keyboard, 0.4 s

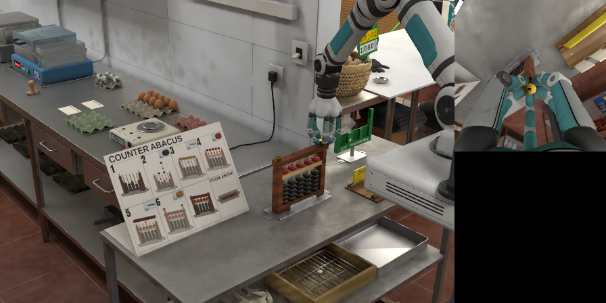R 307 780 1820, 0 100 0, 57 0 -82, 22, tips 0 -19 146, 18 -6 146, 11 14 146, -12 16 146, -19 -6 146. Base. Camera 987, 0 41 91, 100 0 0

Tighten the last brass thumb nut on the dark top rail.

> a1 z7 thumb 0 -4 1 index 5 -2 0 middle 2 3 0 ring -3 3 0 little -5 -1 1
